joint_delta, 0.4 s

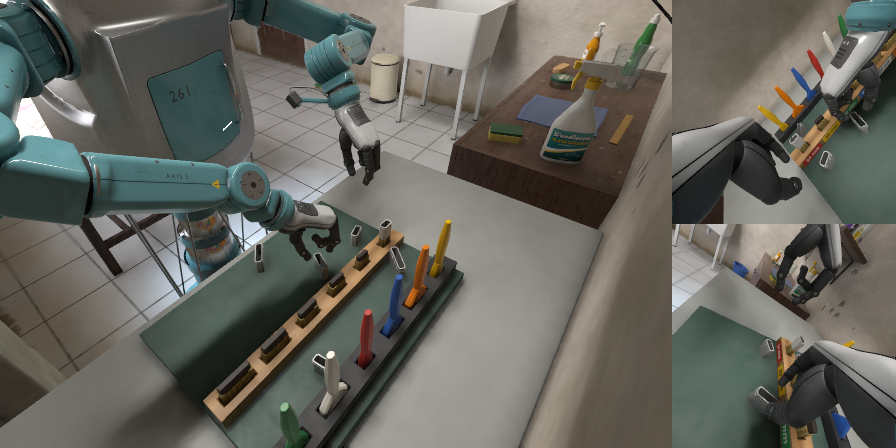R joints 96 42 -122 111 44 -26 49, 463 -109 80, 3 5 -100, 66 75 6, 17, tips 15 25 125, 15 68 125, 6 44 74. L joints 72 31 -77 115 40 -78 59, 474 49 158, 0 0 -100, -92 39 0, 14, tips 15 -26 124, 15 -68 125, 6 -43 74. Torso joints 328. Base. Camera 714 -501 562, -35 66 -67, 89 45 -3

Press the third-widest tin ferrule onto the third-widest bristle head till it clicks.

R463497516482464501508499t500500500i499500500m500500499 L500499500498501499500501t500500500i500500500m500500500 B500500500
